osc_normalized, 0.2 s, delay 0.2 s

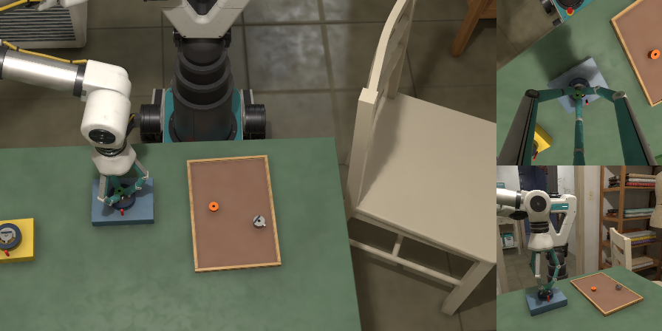R 428 -174 67, 0 0 -100, 86 51 0, 15, tips 0 -16 199, 10 5 200, -13 6 199. Camera 1137 -8 1550, -46 6 -89, 3 100 5

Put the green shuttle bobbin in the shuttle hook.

[0.003, 0.001, -0.011, 0.000, 0.000, 0.000, 1.00, 0.000, 0.000, 0.000, 0.000, 0.000, 0.000, 0.000, 0.000, 0.000]
